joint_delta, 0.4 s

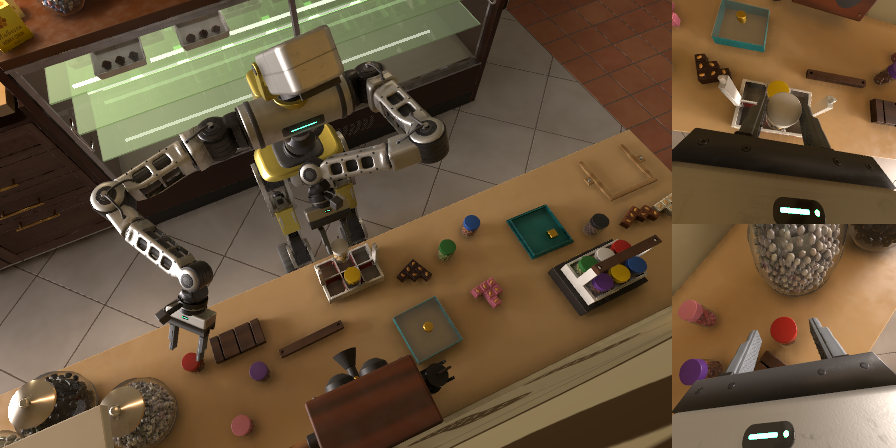R joints 90 80 -99 110 -140 73 87, 484 -487 106, 52 -51 -69, -70 -71 0, 68. L joints 104 6 -102 121 -125 94 116, 401 -32 147, 72 -1 -70, -3 -100 0, 45. Torso joints 426. Base. Camera 852 -161 1165, -45 13 -89, 39 92 -7

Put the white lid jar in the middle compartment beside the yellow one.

L501506500496506509500492
